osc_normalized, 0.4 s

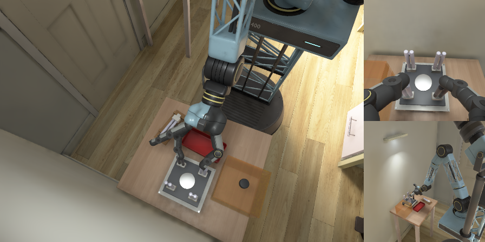R 711 -24 186, 76 8 -64, 10 -99 0, 49, tips 0 -37 176, 30 125 157, 0 35 178, -30 125 157. Camera 839 55 783, -33 -26 -91, -51 86 -6

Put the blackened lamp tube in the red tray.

[0.029, -0.219, -0.067, 0.000, 0.000, 0.000, 0.34, 0.000, 0.000, 0.000, 0.000, 0.000, 0.000, 0.000, 0.000, 0.000, 0.000, 0.000, 0.000]
